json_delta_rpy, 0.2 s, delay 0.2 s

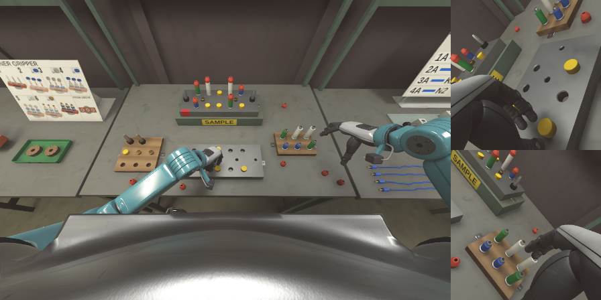R 360 -368 202, 0 0 -100, 98 20 0, 96, tips 15 -12 123, 23 106 124, 6 106 125. L 350 45 73, 0 0 -100, -86 52 0, 23, tips 15 -27 124, 24 -64 125, 4 -66 125. Base. Head 0 60. Camera 96 -1 636, 50 0 -87, 0 -100 0

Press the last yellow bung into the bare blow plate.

{"left": {"position": {"x": 9.9, "y": 46.5, "z": -1.2}, "rotation": {"roll": 0.0, "pitch": -0.1, "yaw": -2.1}, "grip": 0.45}}
